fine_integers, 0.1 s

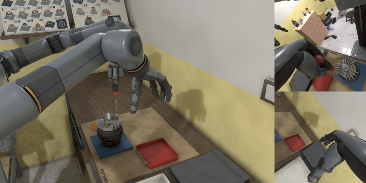R 516 -337 417, 0 1 -100, 94 35 0, 96, tips 17 -13 122, 29 106 123, 6 107 125, -18 107 121. L 549 12 352, 0 -1 -100, 59 81 -1, 30, tips 17 -24 124, 26 -70 125, 6 -69 125, -13 -40 66. Base. Camera 223 -862 738, 40 81 -43, 89 -45 -2
51561,-33666,41674,-17875,-25806,-94,9600,1691,-1276,12192,2906,10600,12348,560,10705,12460,-1798,10687,12106,54939,1195,35224,-9744,-29846,107,2957,1686,-2383,12367,2566,-7044,12454,560,-6935,12454,-1309,-3998,6647,0,0,0

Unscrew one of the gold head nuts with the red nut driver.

51455,-33509,41760,-17872,-25815,-95,9600,1682,-1267,12194,2905,10594,12350,560,10698,12462,-1797,10677,12109,54801,1309,35215,-6258,-30738,-23,936,1785,-3733,12062,2513,-6412,12358,560,-6436,12248,-1308,-4044,6402,5,-1,2
